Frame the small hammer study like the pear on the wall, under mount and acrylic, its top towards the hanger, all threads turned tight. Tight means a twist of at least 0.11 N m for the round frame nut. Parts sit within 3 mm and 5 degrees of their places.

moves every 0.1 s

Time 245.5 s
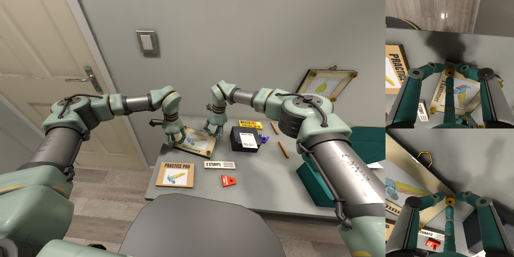C542 R527619372501600500600499498026t500478646i518511647m482510646e565547314 L475619359500600500444500583026t500521646i519490646m482489647e411557330

R501499498500420501500 L501499499500420500500
R501499498500420500500 L501499498500420500500
R501499498500420500500 L501498499500420500500
R501498498500420500500 L501498498500420500500
R501498498500424500500 L501498499500424500500
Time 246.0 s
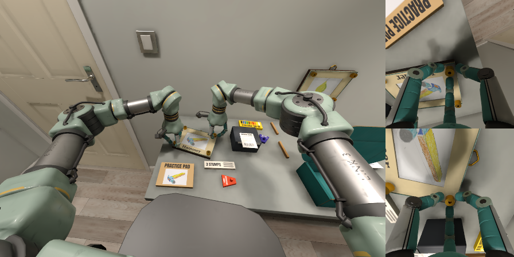C542 R527619372500600500562500578026t500478646i518511647m482510646e565546314 L476619359500600500400500506026t500521646i519490646m482489647e412563329

R501498498500443500500 L500499499500443500500
R500499498500465500500 L500499499500465500500
hold
hold
R501499499
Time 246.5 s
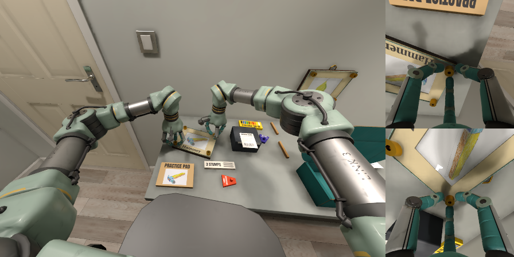C542 R527619372500600500507500600026t500478646i518511647m482510646e565545314 L475619359500600500415500448026t500521646i519490646m482489647e412567329

hold
hold
hold
R501498498t500504500i497498500m503499500 L501499498500501500500t500496500i497501500m504502500
R501498498500501500500t500505500i496498500m504498500 Li492504500m504503500
R501498498500502500500i496498500 L501499499500502500500t500495500i496502500m504503500
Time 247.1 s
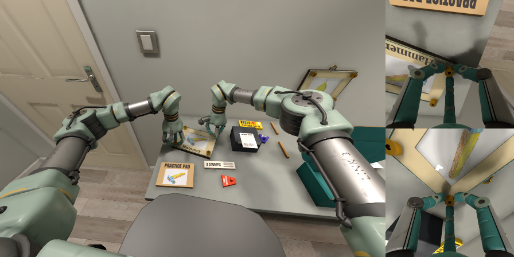C542 R527619372500600500506500600022t500481647i517509647m483510646e565545314 L476619359500600500415500448021t500519646i517491646m484491647e412567329

R501498498500506500500t500505500i496498500m504498500 L501499499500506500500t500495500i496502500m505503500
R501498498500524500500t500505500i496498500m504498500 L500499499500524500500t500495500i500499500m505503500
R501498498500545500500i499500500m504498500 L500499499500545500500t500499500i498501499m502501499
R501499498500564500500t500502499i496498498m503497498 L500499499500563500500t500497498i494504497m506503496
R501499499500573500500t500505497i491496495m507494495 L501499498500573500500t500495497i491506496m509504495
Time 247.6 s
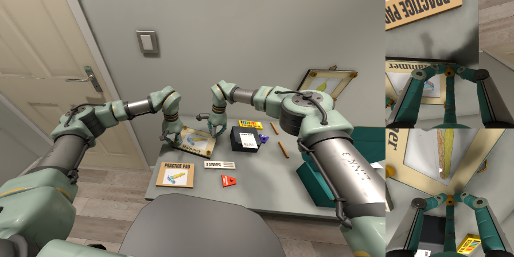C542 R527619372500600500548500588016t500485647i515508647m486509647e565545314 L476619359500600500401500489015t500515646i514491646m486494647e412564329

R501499499501577500500i491495495m507494495 L501498498500577500500i492506496m509503495
R501499498501578500500t500506496i490496495m508494495 L501498498500578500500m509502496
R501498498501579500500t500507496i490496495 L501498498500578500500t500495497i492506495m510502495
R501498498500579500500t500508496i489495495m509493495 L501498499501578500500t500494497i491507495m511502495
R501498498500579500500 L501498499501579500500t500493496i490507494m512503494
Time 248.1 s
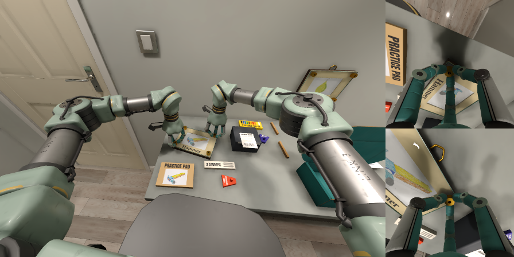C542 R527619372500600500600500507014t500485646i513507646m487508646e566546314 L476619359500600500437500577014t500515646i513492646m486494646e411558329

R500498498500578500500 L500497499501579500500t500493497m512502495
R500498498501578500500i489496495e500511501 L500497499501579501500
R500498498500578500500 L500497499500578501500
R501498498500579500500 L501497499500578501500
R501498498500579500500 L501497498500578500500
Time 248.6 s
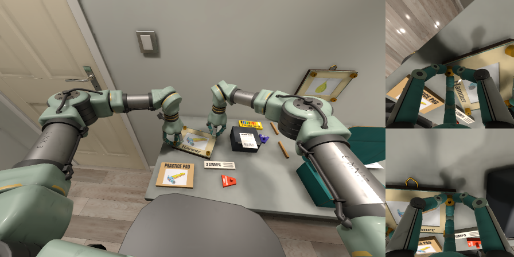C543 R527619372500600500560500420014t500485646i513507646m486508646e566549314 L476619359500600500531500595014t500514646i514492646m487493646e412551330

R501498498500579500500 L501497498500579500500
R501498498500575499500 L500497498500575500500
R501498498500556499500 L501497499500557500500
R501498498500535500500
hold
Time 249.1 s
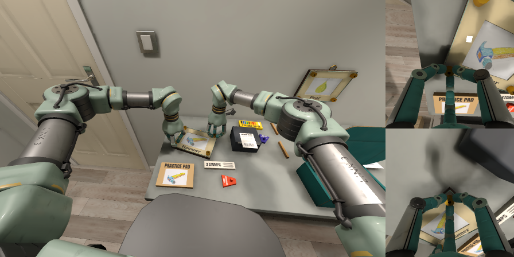C542 R527619372500600499486499401014t500485646i513507646m486508646e566550314 L476619359500600500589500546014t500514646i514492646m487493646e413547330

Li489507494m512502495
hold
hold
L500498498
R500498499501501500500i489495494m511493494 L500498498500501500500i488508493m513502494
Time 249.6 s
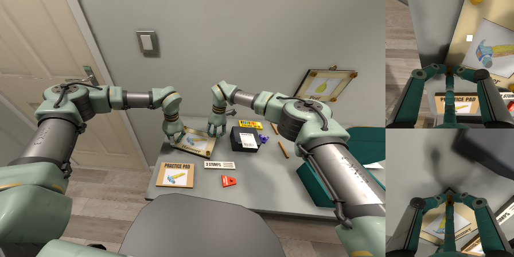C543 R527619372500600499483499401014t500485646i513507646m486508646e567551314 L476619359500600500590500544014t500514646i514492646m487493646e413547330

R500498499501507500500 L500498498500508500500i487508493
R501498498500515500500t500509496 L500498498500516500500t500493496
R501498498500522500500 L501497499501522500500m513503494
R501498498500525500500 L501497499501525500500
R501498498500527500500 L501497499501526500500
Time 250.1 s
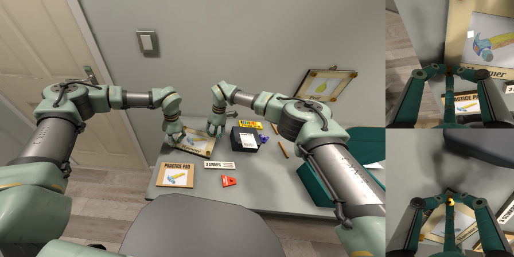C543 R527619372500600500463500407014t500485646i513507646m486508646e567551313 L476619359500600500597500524014t500514645i514493646m488493646e413546330

R501498498500527500500 L501497498500527500500
R501498498500527500500 L501497499500527500500
R501498498500527500500 L501498499500527500500
R501498498500527500500 L500498499500527500500
R500498498500527500500 L500498498500527500500
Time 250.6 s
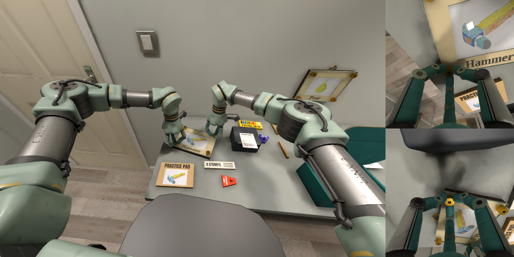C543 R527620372500600500434500425014t500485646i513507646m486508646e567552314 L476619359500600500599500489014t500514645i514493646m488493646e413544330

R500498498500527500500 L501497498500527500500
R500498498500527500500 L501497498500527500500
R501498498500527500500 L501497499500527500500
R501498498500527500500 L501497499500527500500
R501498498500527500500i488496494m510491494 L501498499500527500500
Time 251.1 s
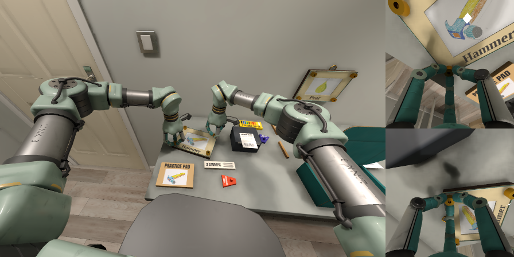C543 R527620372500600500414500449014t500485646i513507646m487509646e567552314 L476619359500600500591500459014t500514645i514492646m488493646e413543330

R501498498500527500500 L501498498500527500500
R501498498500527500500 L501498498501527500500
R501498498501527499500 L501497498501527500500
R501498498501527500500 L501497498501527501500
R500498498500526500500m507489494 L500497499500526501500t500494498m513502494
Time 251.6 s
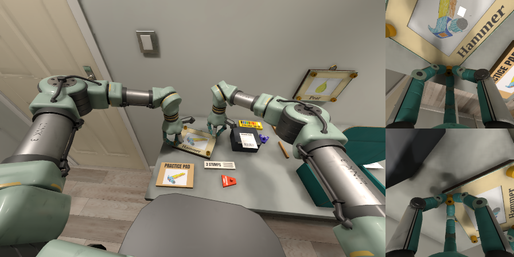C543 R527619372500600500401500485014t500485646i514507646m489509646e567553313 L476619359500600501569500428014t500514645i514491646m487494646e414541329

R500498499500522500500 L501497499500522501500
R501498498500499500500 L501498499500498500500
Ri486496494m507494496
Li488511492m515500493
Ri485496493m508498497
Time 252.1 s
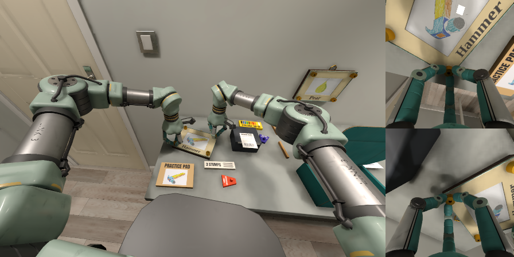C543 R527619371500600500401500488013t500485646i514508646m487504645e567553313 L476619359500600500567500426014t500513646i514491646m487493646e414541330

L501498498
Rt500510495i484494492m511498495
R500499498500503500500t500515491i478489486m518493489
R500499498500507500500t500517490i475487484m521492487
R500499498500510500500t500517490i475487483
R500498498500512500500m520493488
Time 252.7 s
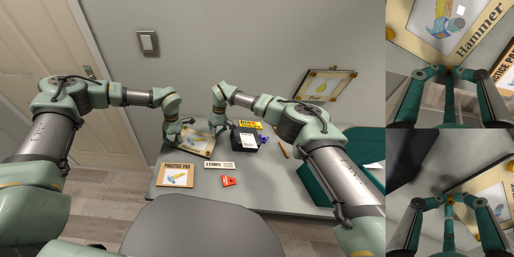C542 R527620372500600500400500491012t500487645i514507646m488504645e567553313 L476619359500600500568500427014t500513646i514491646m487493646e414541330

R500498498501513500500i475488484
R500498498501514500500
R500498498501511500500
hold
hold
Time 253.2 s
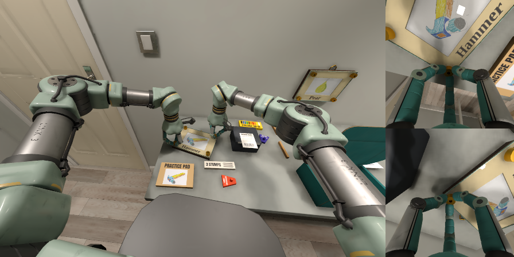C542 R527620372500600500400500506012t500487645i516506646m489506644e568554313 L476619359500600500568500427014t500513646i514491646m487493646e414541330

Lt501496498m514501494
Ri473491483m518492489
hold
Rt501514492i477490486m515493491
R500498498500498500500t500506497i489496495m507497496
R500498498500496500500t500499500i500500501m499500500
R500498498500493500500t500498500i501501500m498501500
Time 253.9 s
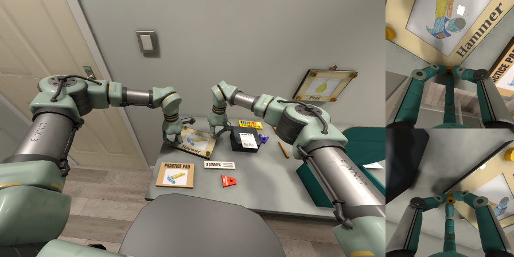C542 R527619372500600500400500506015t500485646i518506647m488506645e568554313 L476619359500600500568500427014t500514646i514491646m487493646e414541330

R500499498500492500500t500497500i502502500m497502500
R500499498500492500500t500497500i503502499m497502500
Rt500494500i504504500m494504501
R501498497500496501500t500494500i502504500m494504501
R502498496500496501500m495503501
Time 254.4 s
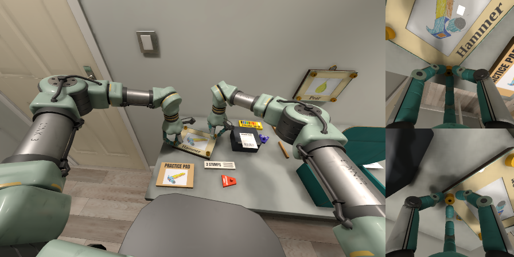C542 R527619371500600500400500497028t500478646i521510647m482510646e568554314 L476619359500600500568500427014t500514646i514491646m487493646e414541330

R502497496500486501500m497502501
R501498497500472500500
R501498498501470500500t500500501
hold
hold
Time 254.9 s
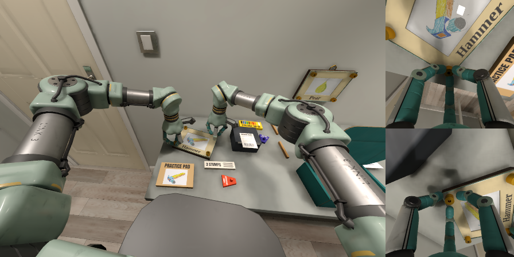C542 R527619371500600500404500470030t500477647i521511647m480511646e569553313 L476619359500600500568500427014t500514646i514491646m487493646e414541330

R501498498500496500500 Lt501496498i487511491m513501494
hold
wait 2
R501499498t500503500i497499500m501499501
Rt500506500i495498500m504498501
Rm504498500
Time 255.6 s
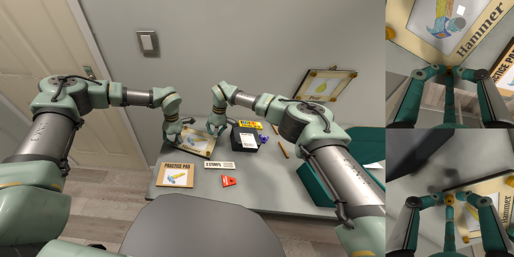C542 R527619371500600500405500468027t500479647i519510647m481511647e569552313 L476619359500600500568500427014t500514646i514492646m487493646e414541330

R501500498t500506500i495498500m505497500
Rt500506500i495497500m505497500
Rt500506500i495497500m505497500
Rt500500499i495497500m505497500
Rt500507497i493496496m508496496
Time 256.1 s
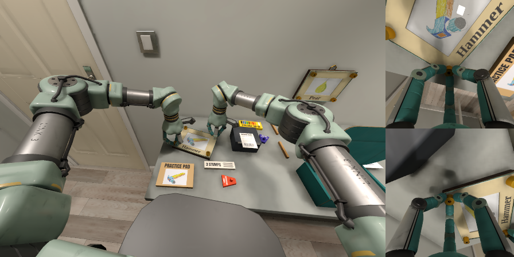C542 R527619371500600500405500468016t500484648i514508648m486508648e569553313 L476619359500600500568500427014t500514646i514492646m487493646e414541330

Rt500515492i484491489m516490489
Rt500522488i477486483m524486483
Rm523486483
Rm522486484
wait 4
R500497498
hold
hold
R500497498500504500500
R500497498500508500500i479485484m521485484
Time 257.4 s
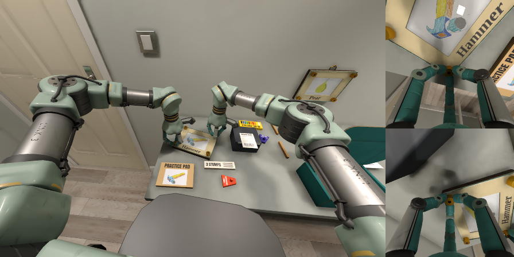C543 R527620371500600500405500469012t500485647i512508646m488508646e569553313 L476619358500600500568500427014t500514646i514492646m487493646e414541330

R500497499500511500500
R500497499500513500500
R500498499500513500500 Lt501495498i486510492m512500495
R501498498500513500500m519484485
R501498498500510501500
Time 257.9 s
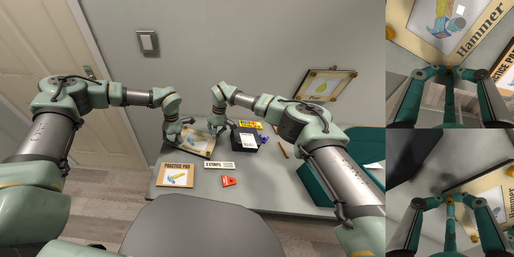C543 R527620371500600500401500485012t500485647i514506646m490508646e568553313 L476619358500600500568500427014t500514646i514492646m487493646e414541330

hold
Ri476488484m518482485
hold
hold
R500497498501504500500
R500497498501507500500m517481486
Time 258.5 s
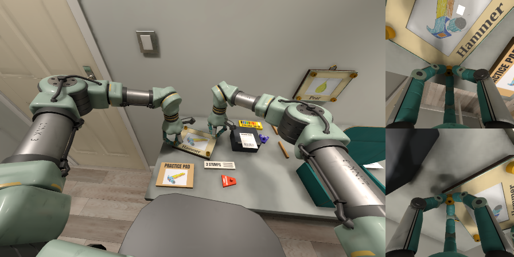C543 R527620371500600500400500490013t500485647i514506646m490508646e569553313 L476619359500600500568500427014t500514646i514492646m487493646e414541330

R500497498501509500500
R500497498500510500500
Ri475490484
R500498498m519489487
Rt501520489m519492488
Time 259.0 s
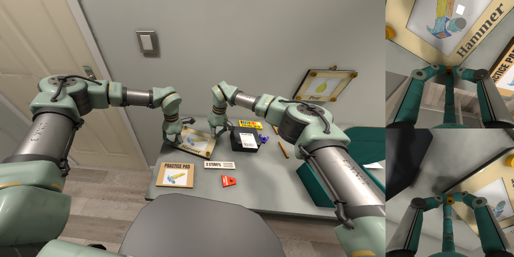C543 R527619371500600500400500499012t500486647i515506646m488501645e569553313 L476619358500600500568500427014t500514646i514492646m487492646e414541330

hold
hold
R500498498500497500500t500511495i486494493m510496495
R500498498500493500500t500499500i500499500m500499500
R500497498500490500500t500498500i501500500m499500500
R500498498500489500500t500497500i502501500m498501500
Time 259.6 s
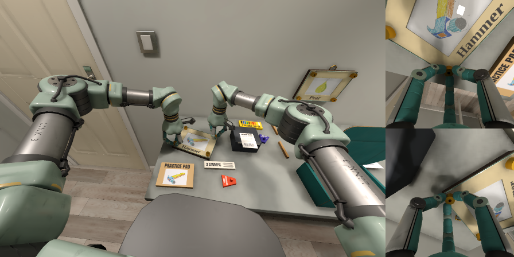C542 R527619371500600500400500495016t500484647i517506647m487501646e569553313 L476619359500600500568500427014t500514646i514492646m487492646e414541330

R500498499500491500500t500497499i502502499m497502499
R501499499t500494499i505505499m493506500
R502498498500496500500t500494500i504504500m494507501
R504498497500495500500t500496500i502503500m495507501
R504498497500484500500m498505501
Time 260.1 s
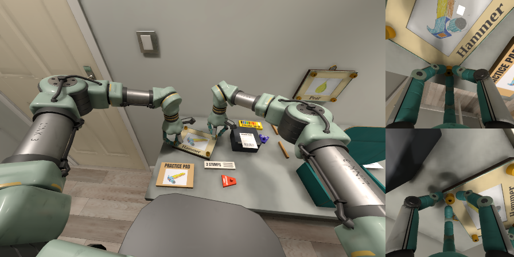C542 R527619371500600500401500485029t500477647i521511646m480509646e569553313 L476619359500600500568500427014t500514646i514492646m487492646e414541330

R503498497500474500500
R502499498501474500500i500501500
Rm500501500
hold
R501498498500497500500
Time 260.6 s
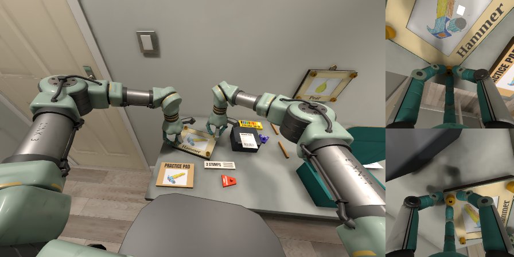C542 R528619371500600501408500462030t500477646i521512646m480511646e569552313 L476619359500600500568500427014t500514646i514492646m487492646e414541330

hold
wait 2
R501500498t500504500i497498500m503498500
Rt500505500i496498500m504498500
Ri496498500m504498500
Rt500505500i496498500m504498500
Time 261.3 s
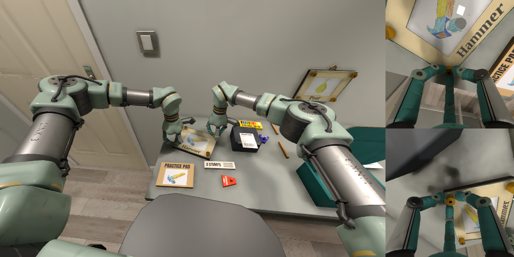C542 R528619370500600500408500461023t500481646i518510647m483510646e569552313 L476619359500600500568500427014t500514646i514492646m487492646e414541330

Rt500505500i496498500m504498500
Ri496498500m504498500
Rt500505500i495497500m502499500
Rt500501500i499499500
Rt500507497i490494495m510494495
Rt500513492i482490488m519490488
Rt500516491i478488486m522488486
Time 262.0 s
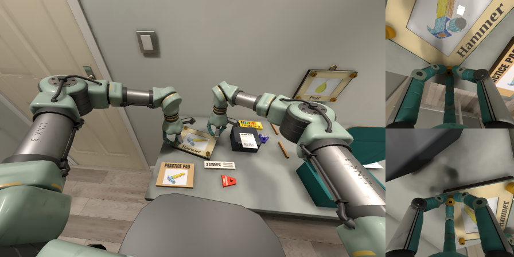C542 R528619370500600500408500461015t500486647i514508647m486508647e569552313 L476619359500600500568500427014t500514646i514492646m487492646e414541330

Rm521488486
R501498499500502501500i479490486m521487486
R501498499500506501500t500515491i478490486
R501498499500510500500m522487485
R500498498500512500500t500516491i477490486m522486485
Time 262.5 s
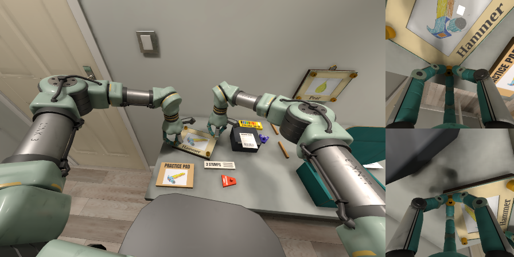C542 R528620370500600500406500466013t500488645i514506646m487509646e569552313 L476619359500600500568500427014t500514646i514492646m487492646e414541330

R500498498500513500500t500516491i476490485m523485484
R500498498500513500500m522484484
R500498498500512500500
Ri474493485
hold
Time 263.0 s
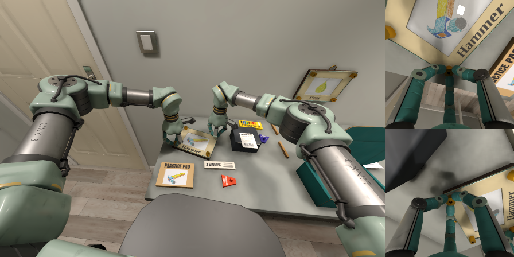C542 R528620370500600500402500480013t500488645i515504646m488509646e569553313 L476619359500600500568500427014t500514646i514492646m487492646e414541330

hold
Ri473495485m521483485
hold
Ri472496484m520482484
R501498498501502500500
R501498498501505500500
